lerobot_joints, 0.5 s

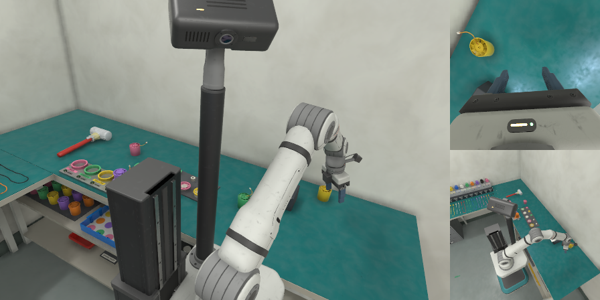R joints -78 41 83 -14 43 45, 236 644 149, 21 18 -96, 66 -75 0, 72. Torso joints 499. Base. Camera 189 -371 807, -35 80 -48, 90 43 7
{"j1.pos": -77.9, "j2.pos": 41.4, "j3.pos": 83.4, "j4.pos": -13.9, "j5.pos": 43.2, "j6.pos": 45.5, "grip.pos": 66, "t1.pos": 498.8, "forward.pos": 0.0, "left.pos": 0.0, "turn_left.pos": 0.0}

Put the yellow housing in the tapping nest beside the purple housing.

{"j1.pos": -84.1, "j2.pos": 58.0, "j3.pos": 56.9, "j4.pos": -15.1, "j5.pos": 49.2, "j6.pos": 42.5, "grip.pos": 66, "t1.pos": 498.8, "forward.pos": 0.1, "left.pos": 0.0, "turn_left.pos": 0.0}
